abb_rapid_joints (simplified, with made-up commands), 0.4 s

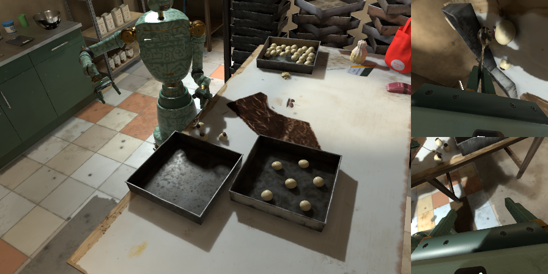R joints 33 75 -22 107 -99 62 -46, 529 -354 192, 51 51 -69, 71 -71 0, 110. L joints 22 -8 5 102 27 -49 31, 650 204 124, 95 -15 -27, -6 77 -64, 9. Torso joints 271. Base. Camera 2180 136 1211, -75 3 -66, 10 99 -6
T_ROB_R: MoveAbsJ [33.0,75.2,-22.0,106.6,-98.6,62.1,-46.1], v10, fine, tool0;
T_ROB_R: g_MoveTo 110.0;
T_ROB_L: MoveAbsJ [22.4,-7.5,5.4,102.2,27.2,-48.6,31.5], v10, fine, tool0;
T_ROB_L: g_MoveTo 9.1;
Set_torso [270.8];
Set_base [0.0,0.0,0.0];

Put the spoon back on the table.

T_ROB_R: MoveAbsJ [33.1,75.1,-22.1,106.6,-98.6,62.1,-46.1], v10, fine, tool0;
T_ROB_L: MoveAbsJ [23.0,-7.1,6.9,109.6,30.1,-58.2,35.3], v150, fine, tool0;
T_ROB_L: g_MoveTo 0.2;
Set_base [0.1,-0.2,0.0];
